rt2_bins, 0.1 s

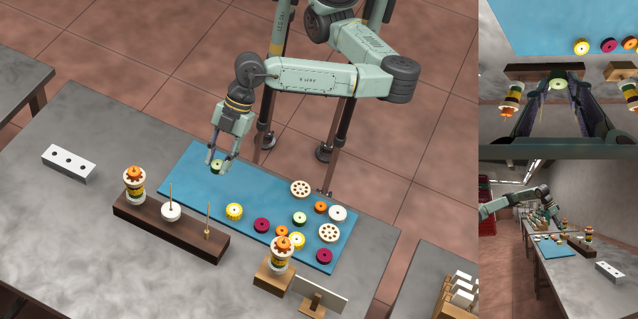R 742 -198 173, 47 -15 -87, 30 95 0, 33. Base. Camera 1695 -49 1457, -60 -6 -80, -20 98 8

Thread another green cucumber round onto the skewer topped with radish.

0 138 118 139 128 127 125 191 128 128 128
